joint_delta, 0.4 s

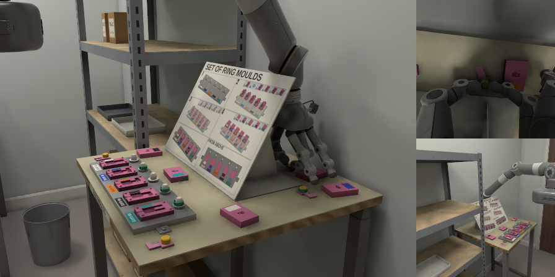R joints 28 83 39 67 134 -51 -55, 737 -74 17, 9 -1 -100, 6 -100 1, 14, tips 0 -21 158, 30 116 164, 0 16 160, -30 116 164. Torso joints 981. Base. Camera 95 -827 376, 45 85 -28, 89 -46 0

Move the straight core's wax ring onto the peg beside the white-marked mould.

R506478506519507490506486t500504498i500487509m500494497r500487509 B500500500
